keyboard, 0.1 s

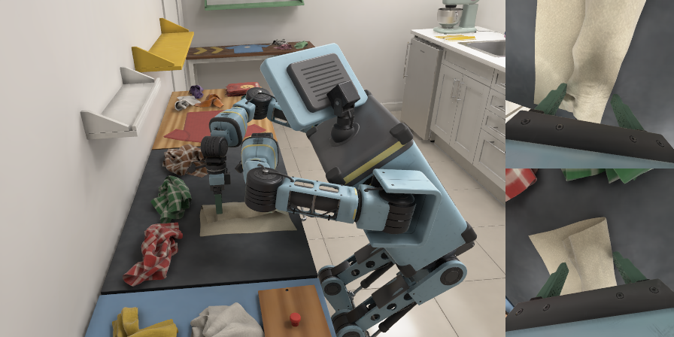R -147 764 1195, 1 99 -17, -9 17 98, 83. L 13 765 1211, 2 98 -18, -9 18 98, 82. Base. Camera 1600, -2 46 89, 100 4 0

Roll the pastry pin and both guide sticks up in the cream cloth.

R> f2 L> f3
